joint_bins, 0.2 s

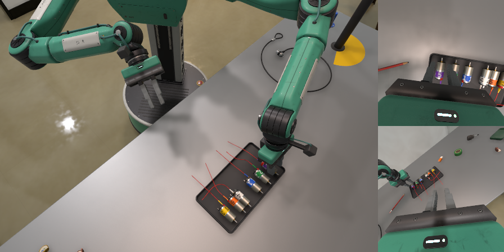R joints 79 12 -73 108 34 -73 73, 608 146 199, 70 50 -51, 45 -86 -23, 20. L joints 106 57 -118 79 -95 72 -104, 689 528 44, 18 23 -96, 80 -60 0, 31. Torso joints 509. Camera 1028 307 814, -50 -8 -86, -15 99 0

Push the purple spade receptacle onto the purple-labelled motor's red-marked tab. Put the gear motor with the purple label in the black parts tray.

128 128 128 128 128 128 128 46 142 135 130 139 129 142 128 72 128
